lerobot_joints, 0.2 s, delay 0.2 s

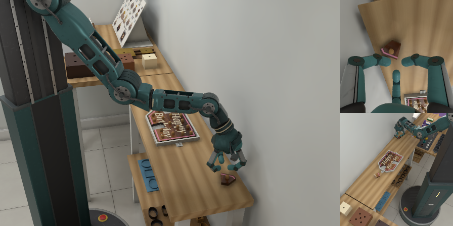R joints -37 31 59 -13 -51 -160, 518 305 42, 0 0 -100, -93 -36 0, 28, tips 0 -22 136, 19 11 136, -19 11 137. Torso joints 812. Base. Camera 1023 -498 856, -58 61 -54, 71 70 3
{"j1.pos": -36.9, "j2.pos": 30.6, "j3.pos": 58.8, "j4.pos": -12.6, "j5.pos": -51.2, "j6.pos": -159.9, "grip.pos": 19, "thumb_x.pos": 0.0, "thumb_y.pos": -22.3, "thumb_z.pos": 136.3, "index_x.pos": 18.8, "index_y.pos": 10.8, "index_z.pos": 136.2, "middle_x.pos": -19.2, "middle_y.pos": 11.1, "middle_z.pos": 136.6, "t1.pos": 812.4, "forward.pos": 0.0, "left.pos": 0.0, "turn_left.pos": 0.0}

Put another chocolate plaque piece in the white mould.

{"j1.pos": -35.0, "j2.pos": 35.7, "j3.pos": 46.8, "j4.pos": -12.9, "j5.pos": -44.2, "j6.pos": -159.6, "grip.pos": 19, "thumb_x.pos": 0.0, "thumb_y.pos": -21.6, "thumb_z.pos": 135.8, "index_x.pos": 18.1, "index_y.pos": 11.0, "index_z.pos": 135.7, "middle_x.pos": -19.5, "middle_y.pos": 11.1, "middle_z.pos": 136.8, "t1.pos": 812.4, "forward.pos": 0.0, "left.pos": 0.0, "turn_left.pos": 0.0}
